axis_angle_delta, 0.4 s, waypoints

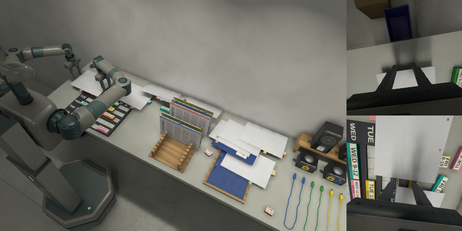R 635 46 64, 0 -4 -100, 100 -2 0, 54. L 641 366 53, 1 -1 -100, 100 -2 1, 54. Base. Camera -316 -1044 1387, 56 29 -77, 48 -88 2

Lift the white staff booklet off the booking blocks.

right position: -7.0 8.7 0.0; rotation: 0.89 -0.09 -0.44 2.2; gripper: 5.4
left position: -6.9 6.5 0.0; rotation: -0.02 0.32 -0.95 1.3
base: 0.0 0.0 0.0
